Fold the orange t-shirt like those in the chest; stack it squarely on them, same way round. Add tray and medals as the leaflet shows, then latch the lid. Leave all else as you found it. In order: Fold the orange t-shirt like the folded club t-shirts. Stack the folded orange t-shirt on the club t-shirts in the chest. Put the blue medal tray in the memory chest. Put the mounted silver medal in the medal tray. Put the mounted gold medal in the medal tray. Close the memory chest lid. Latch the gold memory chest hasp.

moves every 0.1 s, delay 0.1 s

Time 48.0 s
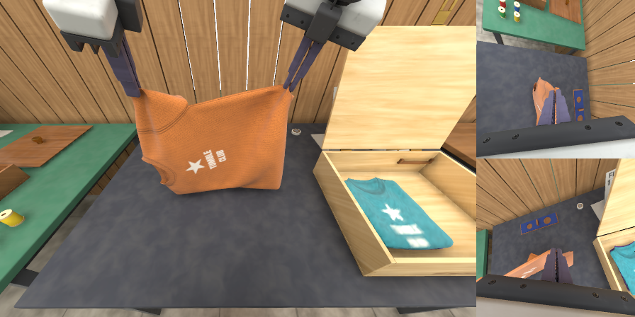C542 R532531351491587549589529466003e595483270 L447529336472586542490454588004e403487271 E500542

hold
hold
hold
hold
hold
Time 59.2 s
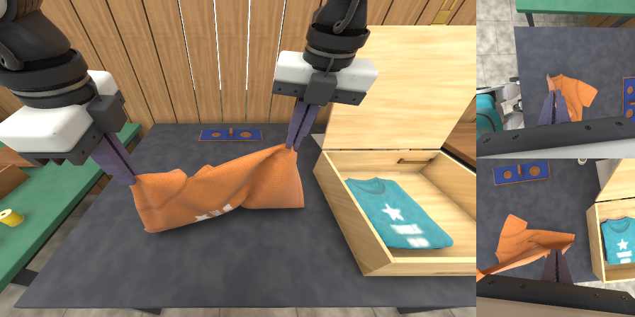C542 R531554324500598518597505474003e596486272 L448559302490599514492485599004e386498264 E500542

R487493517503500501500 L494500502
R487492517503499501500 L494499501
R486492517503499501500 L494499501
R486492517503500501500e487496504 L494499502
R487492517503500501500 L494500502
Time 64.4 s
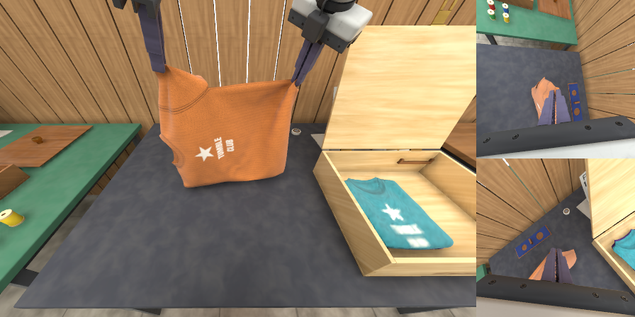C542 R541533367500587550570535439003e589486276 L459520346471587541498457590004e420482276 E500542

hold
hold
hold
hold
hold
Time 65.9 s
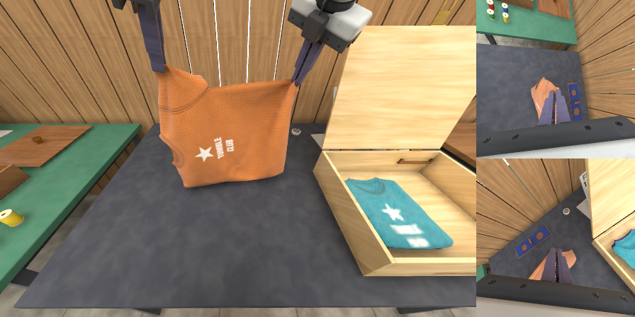C542 R541533367500587550571535439003e589486276 L459520346471586541498456590004e420482276 E500542

hold
hold
hold
hold
hold
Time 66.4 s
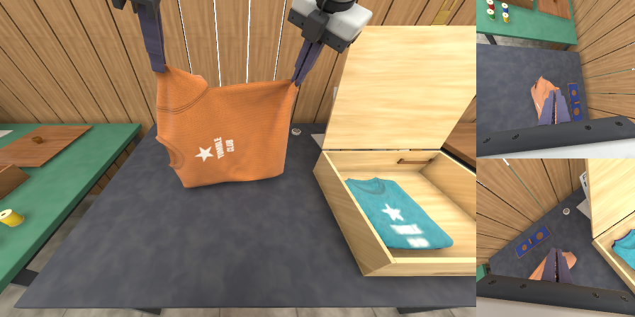C542 R541533367500587550571535439003e589486276 L459520346471586541498456590004e420482276 E500542

hold
hold
hold
hold
hold
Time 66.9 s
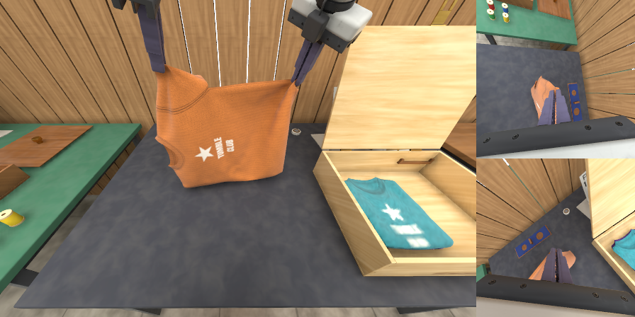C542 R541533367500587550571535439003e589486276 L459520346471586541498456590004e420482276 E500542

hold
hold
hold
hold
hold
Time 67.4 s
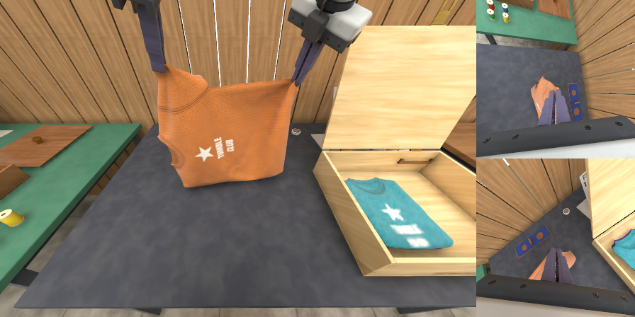C542 R541533367500587550571535439003e589486276 L459520346471586541498456590004e420482276 E500542

hold
hold
hold
hold
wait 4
R500503496 L501502496499500499500
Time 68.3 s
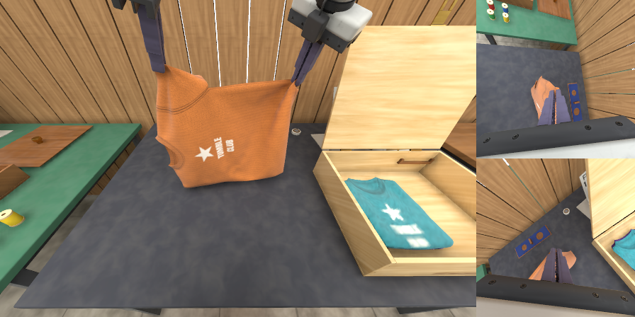C542 R541533367500587550571535439003e589486276 L459520346471586541498456590004e420482276 E500542

R501507492499500500500e505498495 L501505491499499499500
R502512487498500500500e507498493 L501508486499499499500
R501514482497500500500 L501511482499499498500
R501514480497500500500 L501513480498498497500
R501513481497500500500 L499514480498498497500
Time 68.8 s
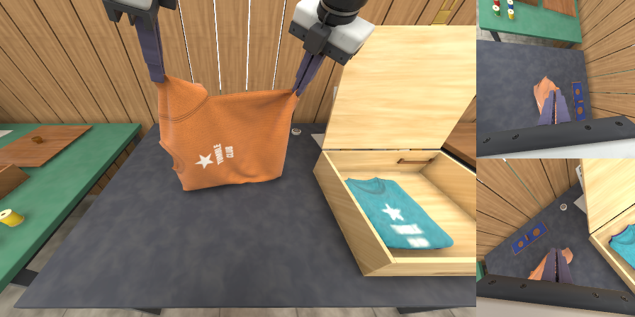C542 R542538361500588548571534438003e592485274 L459524340473588539495458591004e416482274 E500542

R498511482496497499500 L497515481497498498500
R495508483496495498500 L495516482497498498500
R493506484496494497500 L492516483497498497500
R491505485496494497500 L490516484497498497500
R491505485496494497500 L489516484497498497500e483504493
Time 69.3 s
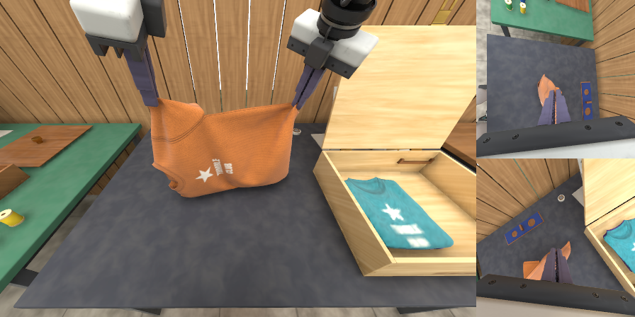C542 R540543351500591542576527442003e595485272 L457533330476591534490462592004e408484272 E500542

R492506485496494497500 L490516484497498497500
R495507484496493497500 L493516483496500497500
R497509483495493497500 L496518482495501498500
R498510483494492498500 L498518483495501498500
R499511482494492498500e504501498 L499518482495502497500
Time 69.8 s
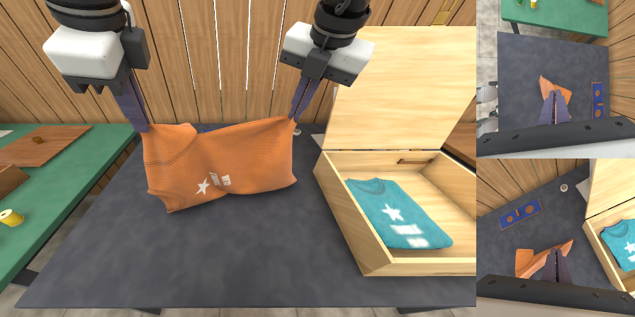C542 R536548342500594534585518450003e595486272 L453543320480594528487469594004e399488269 E500542

R500512481495493498500 L499518482495503497500
R499513480495493497500 L498518482495503498500
R499515480494492497500 L499518482495502498500
R500515481494492498500 L500517483495502498500
R500512485495494499500 L500514486496502498500
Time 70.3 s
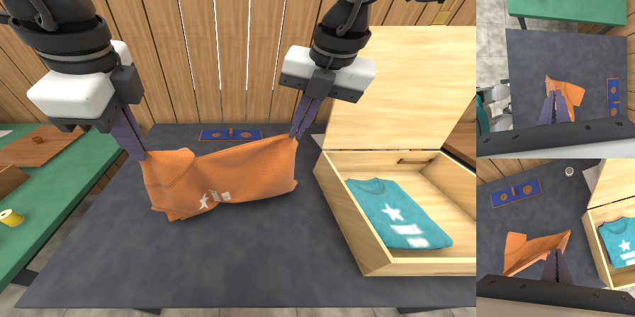C542 R536555332500597525592510462003e597487272 L452553311486597521491478597004e393493268 E500542

R500509489497496499500 L500510490497502498500
R500505494 L499505495498501499500
R500501498499499499500
hold
hold
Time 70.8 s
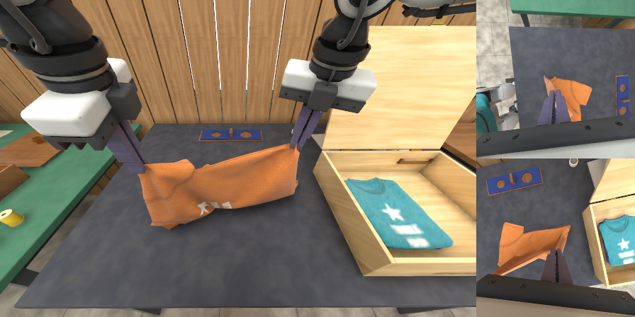C542 R536558328500598521594507467003e598488272 L452556307488598517492482598004e390496268 E500542

hold
R500500500
hold
hold
hold
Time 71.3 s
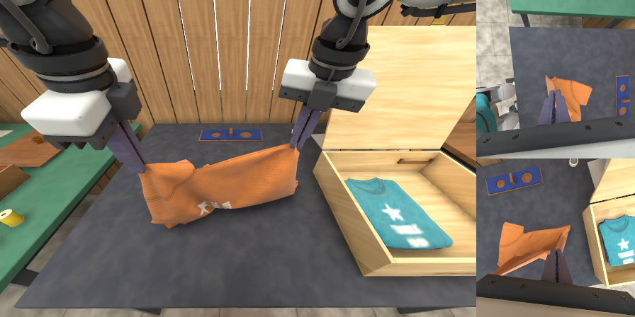C542 R536558328500598521594507467003e598488273 L452556307488598517492482598004e390496268 E500542

hold
hold
hold
hold
hold
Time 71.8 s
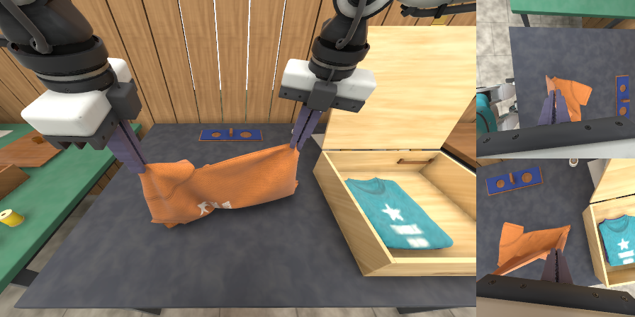C542 R536558328500598521594507467003e598488273 L452556307488598517492482598004e390496268 E500542

hold
hold
hold
hold
hold
hold
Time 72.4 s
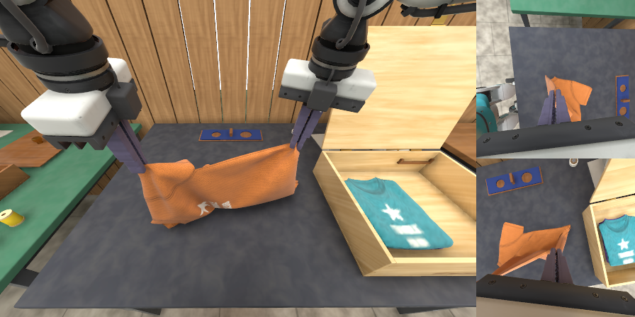C542 R536558328500598521594507467003e598488273 L452556307488598517492482598004e390496268 E500542

hold
R503503496500501500500 L503500499
R506506491499503500500 L505501498499501499500
R509509486498504501500e509500492 L508503496498502498500e502498500
R511511482497505501500 L509504495498502497500
R511513480497506501500 L510504494498502497500
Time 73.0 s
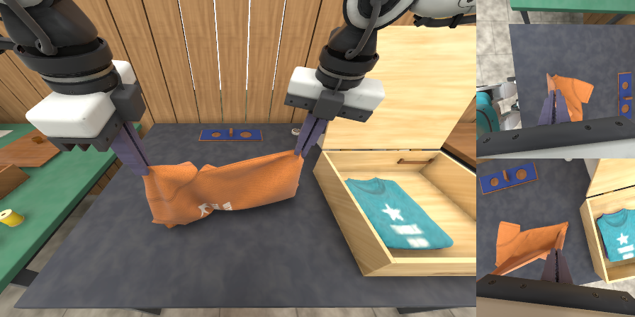C542 R539561323500598519592507462003e601488271 L455557306490598516494484598004e391495268 E500542

R511514480497506500500 L510505494498502497500
R511514481497506500500 L509506494498502498500
R510514481496506501500 L508507493498502498500
R510515481496506501500 L509507492498502497500
R509516481497506501500 L508507492497502497500
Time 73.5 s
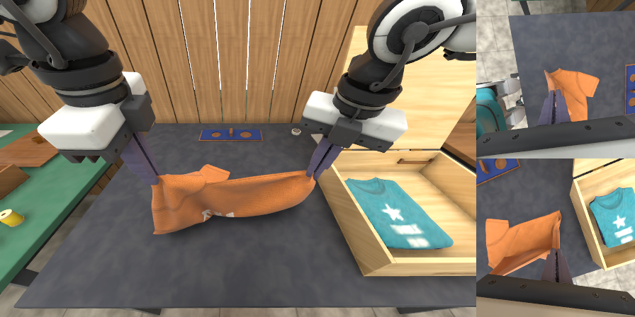C542 R544569313500599513587506451003e608491266 L460560302495599512497488599004e392496270 E500542

R507516481497506501500e508503493 L507508492497502497500
R507516481497506500500 L507508492498503497500
R506517481496503500500 L506509491497504498500
R505518481494500500500 L506509490495505499500
R505519482494498500500 L507511490494505500500
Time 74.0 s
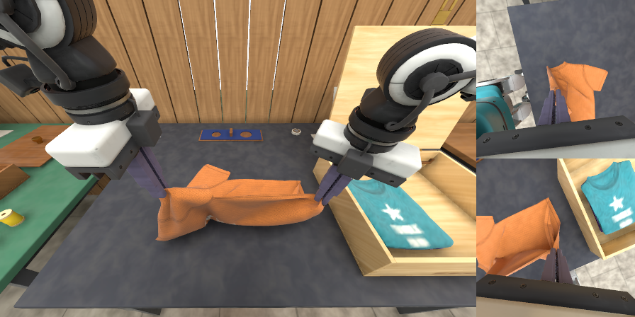C542 R548578302500600507583504444003e613494263 L463565298501600507502493600004e391498271 E500542

R505519482494497500500 L506511490494505500500
R504519482494497500500e509517505 L505512489495505500500
R504519483494497500500e508517506 L505513488495506500500
R503520483494497500500 L504514487494506500500
R502519483494497500500 L502515486493506500500
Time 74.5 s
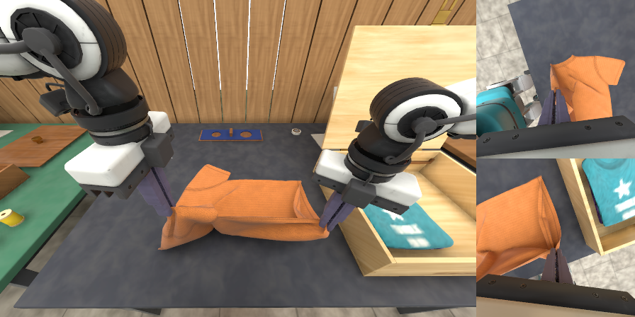C542 R551589292500600496586498448003e617501265 L467571291500600496513504599004e393501275 E500542

R501517484494493500500 L501514487494507499500
R500515486495489501500 L500513488495508499500
R498513488495488502500 L498513488495508499500e498506502
R498511489495487502500 L497513488495507499500
R497511489496487502500 L496513487496507499500
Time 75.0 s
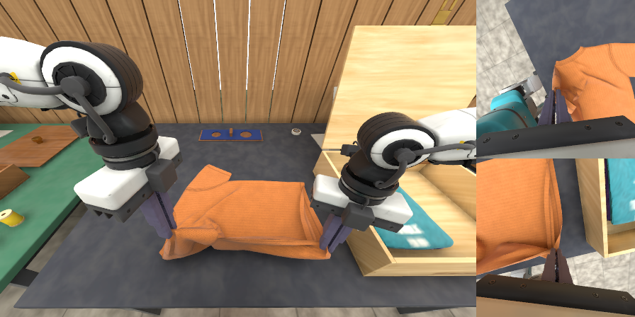C542 R550598284499599486593495464003e617506269 L466579284500599485526514595004e393505278 E500542

R496510490496487502500 L496513488496508498500
R497507493496490501500 L496510490496506499500
R497505496497493501500 L497508493497504500500
R498502498499496501500 L498504496
R500500499
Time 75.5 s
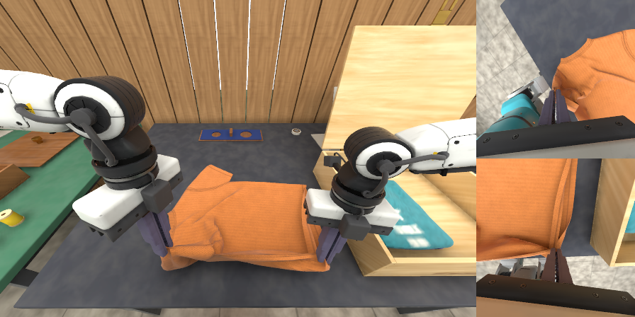C542 R549602280500598479598496483003e616509273 L465585279500598479537519591004e392509279 E500542

hold
hold
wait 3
R503501499 L503500500500501500500
R507502497499501499500 L507500499
R511503495498503499500e511511493 L511501498500501499500
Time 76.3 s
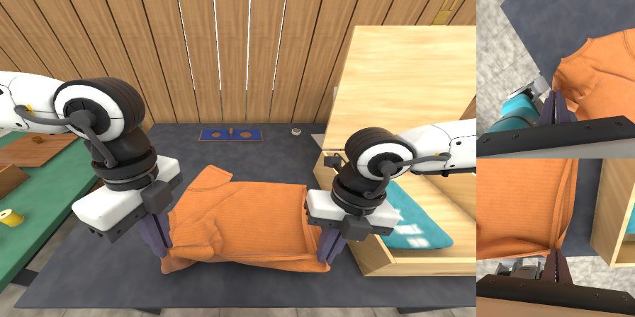C542 R549602280500598479598497483003e616510272 L465585279500598479537519591004e392509279 E500542

R513503493498504499500e514514490 L513501498500502499500
R515503493498503499500 L514500498
R514503493497503499500 L514500497500501500500
R512503494498503499500e510512491 L511501497500501499500
R508502496499502499500e510513493 L507501498
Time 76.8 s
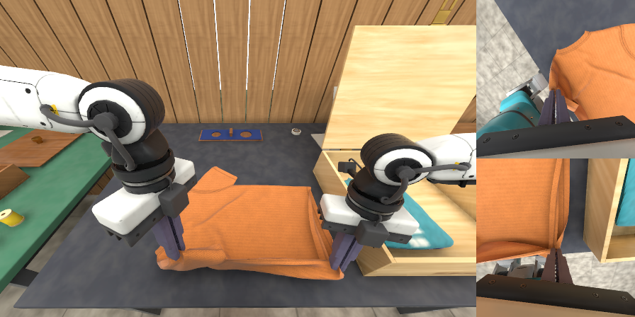C542 R556603277500597475597494477003e623515267 L472585278500598479540519590004e398508283 E500542

R504501498 L504500499
hold
hold
hold
hold
hold
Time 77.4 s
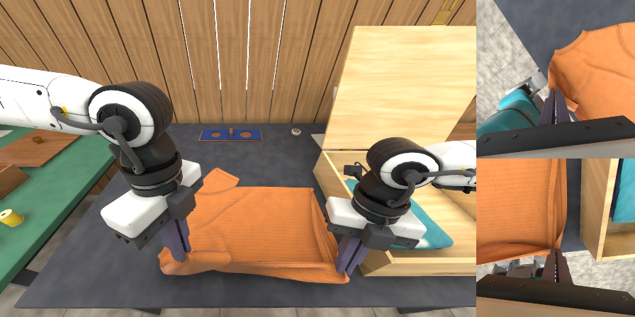C542 R558604276500597475597494475003e625519265 L474585277501598479540519590004e400508284 E500542

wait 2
R501500502500499500500 L500502505500501500500
R501501504500498500500 L500504510501502500500
R500503507499497501500 L500507515501502500500
R500504508500495501500 L500509519501503500500
R500505509500495501500 L500510521502503500500e504504504
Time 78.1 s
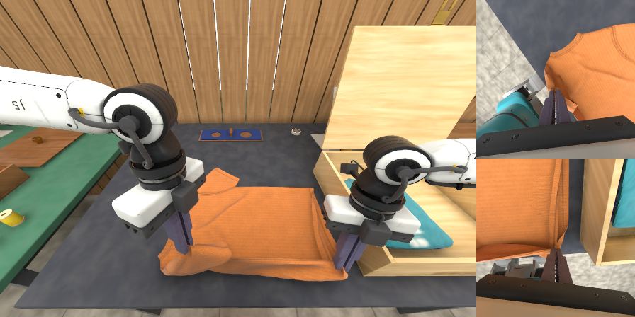C542 R559605278500597474598494479003e625519266 L474588282500598480543518589004e400509286 E500542

R501505509500495502500 L500511520502503499500e503503503
R501505508501495502500 L500512519502503499500
R500506509502495501500 L501513519502503499500
R500506509502495501500 L501514518502503500500
R500506508502496501500 L500515517502502500500
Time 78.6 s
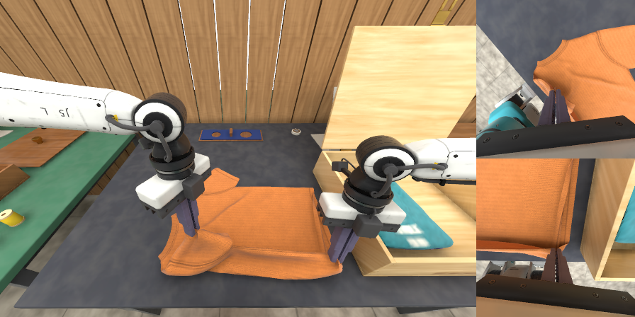C542 R559608283500597475599497488003e624520268 L474594293500599483548515586004e402513288 E500542

R501507507502497501500 L500516516502502500500
R500507508502497501500 L500516515502503499500
R500507508502496501500 L501517515
R500508506502496501500 L500518514502502500500
R500508505502497500500 L500519511502502500500
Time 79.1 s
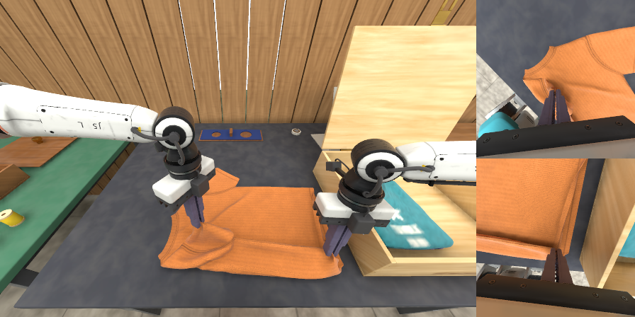C542 R559612287500598479600499495003e623522269 L474603302500599485552513585004e404518291 E500542

R500508505502498500500 L500520510503502499500
R500508505502498500500 L500521509503501500500
R500508504502498501500 L500520508503501500500
R500506502502498501500 L500517506503501500500e502503502
R500504501 L500512504
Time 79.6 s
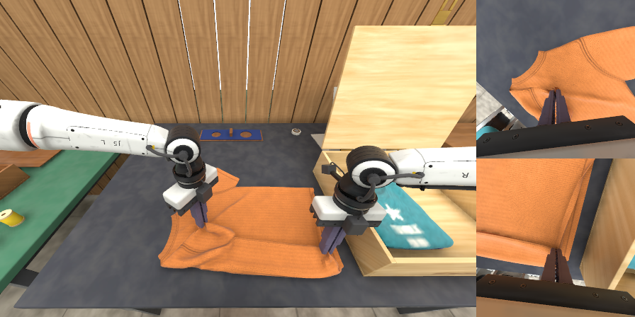C542 R559616289500598482600500499003e622523271 L474615307500599490554509584004e406523293 E500542

L500506501
L500502500
hold
hold
L500500499501500500500
R500501500 L500500498
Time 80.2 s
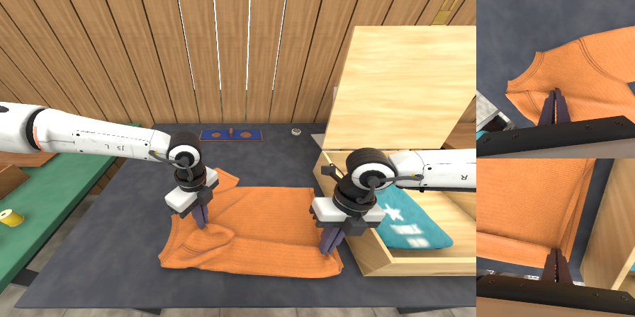C542 R559617289500599483600500500003e622524271 L474617307500600491554508584004e406524294 E500542

R500501499501500500500 L500500496501500500500
R500501499502500500500 L500501495501500500500
R500501499502500500500 L499501494501500500500
R500501498 L499501495502500500500
R500500499501499500500e504504497 L500501496
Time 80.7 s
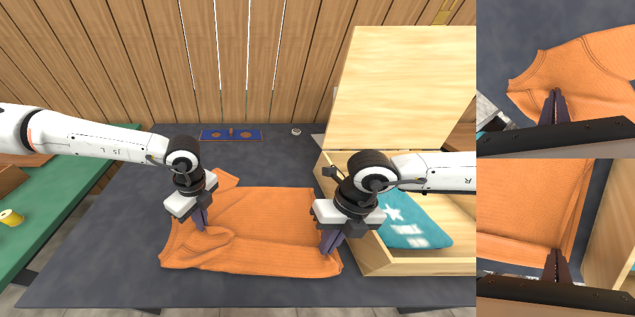C542 R559617289500599485600500500003e623524270 L474617305500600493554506584004e406523294 E500542

R500500500501500500512e504506497 L500500497501500500511
L500500498
hold
hold
hold
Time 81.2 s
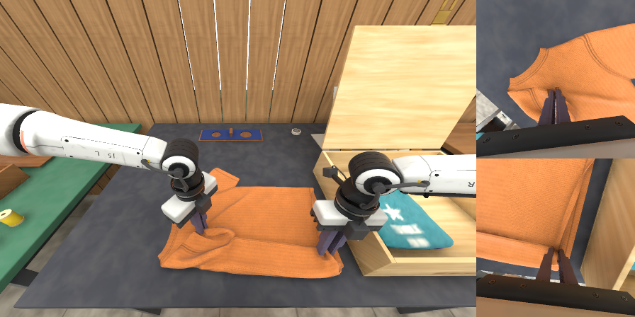C542 R559617289500599486600500500015e624526270 L474617304500600495554504584004e405523293 E500542

hold
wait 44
R501500499500500500513 L500500500500500500513
R502500499 L501500501
R504500500500500500525 L502500503500500500525
R506500500 L503500505
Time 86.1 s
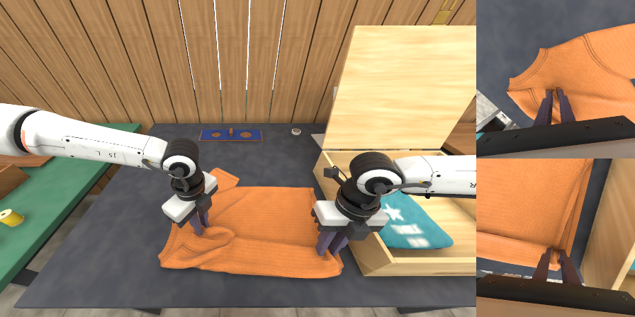C542 R560617289500599486600500500034e624526269 L474617304500600495554504584019e405523293 E500542

R507500500 L504500506
R506500500 L504500505
R505499501 L503499504
R503494501 L502494503
R502487500500500500505 L501486501500500500505
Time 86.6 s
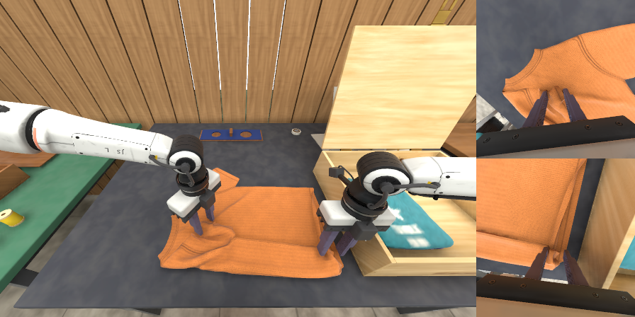C542 R563617289500599486600500500040e626526266 L476617307500600495554504584040e407523294 E500542

R501478499 L501478501
R500473500501501500500 L501473503500499500500
R499473505503505499500 L500473509501494500500
R499475510505509499500 L499475515502488500500
R498479516505511499500 L499480520502487500500
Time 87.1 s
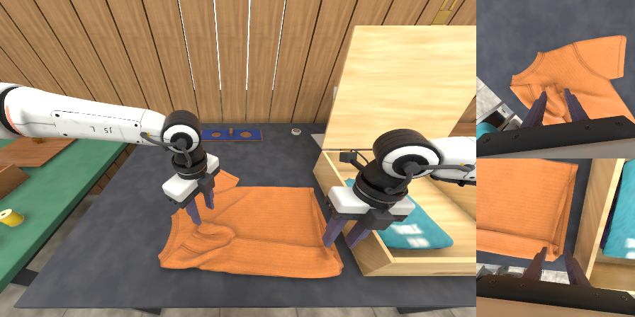C542 R563604290500599490600500494045e628523262 L476604310500600496549503587045e406518293 E500542

R496483520505510499500e495489504 L499484525502488500500e505491500
R496488524505509499500e493489507 L499488528501489501500e507492501
R496491524504508500500e493492508 L498491528501490501500
R497494520503506500500 L499494523502492500500
R497497514502504500500 L499497518502495500500
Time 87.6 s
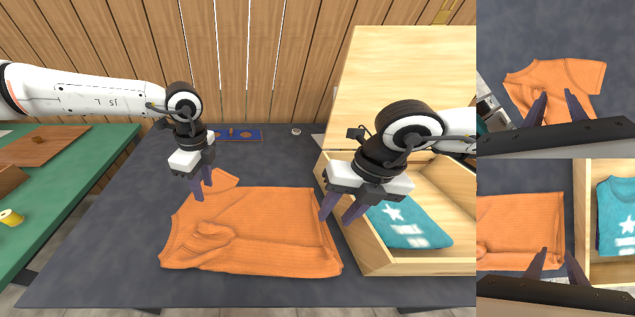C542 R561597302500600498597500477045e625518264 L476597323500600499529501596045e409514292 E500542

R498499507502502500500 L499499509
R500500503501501500500
L500500500
hold
L500500499500500500494
R501500501500499500500 L500501493500501500500
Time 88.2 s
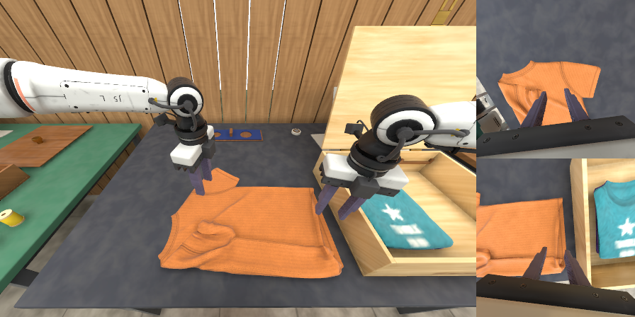C542 R560596305500600500597500474045e624518266 L475596327500600500526500597045e410514293 E500542

R501500503500498500500 L499501487500502500484
R502500507500498500500 L499503479500504500500
R502500510500497500497 L499506472500506500491
R502501512500496500500 L498508470500507500500
R503502513500496500500 L498511472500507500495
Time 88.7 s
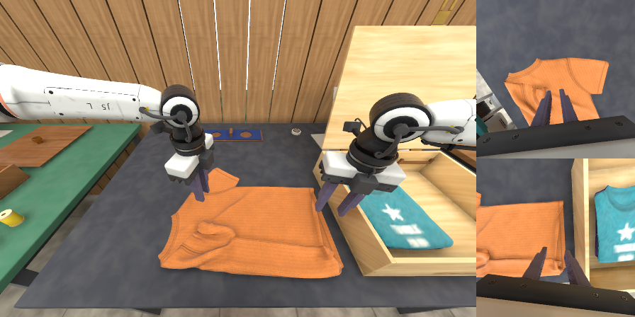C542 R561596307500600500597500477045e624518267 L475598318500600500532500595020e407514291 E500542

R503502515500496500500 L498514473499508500500
R503502517501496500497 L498516473499508500500
R503502520501496500500 L497518475500506500500e497504499
R503503521500495500496 L497521477499505500500e499505501
R503505522500495500500 L498523481
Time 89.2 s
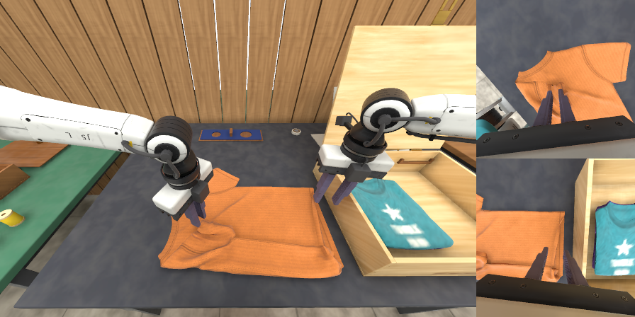C542 R563597316500600500599500485039e622519270 L474605303500600501545499589015e403516290 E500542

R503506522501496500500 L498525485
R502505518501497500500 L498522490500500500500
R501503513501497500500 L499516494
R501502509 L501508500
R501502506 L503502506
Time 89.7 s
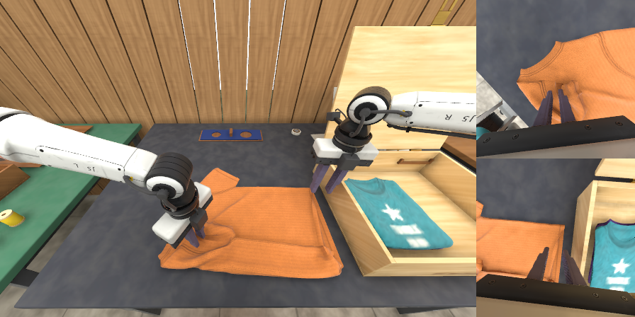C542 R564600326499600500600501493035e618520275 L473618296500600500547500588015e403521292 E500542

R500503506500499499500e496497503 L505500511
R500503507 L507501514
R501503507500498500500 L508501515
R501504507 L508500515500500500497
R501504507500499500500 L507500515500500500508
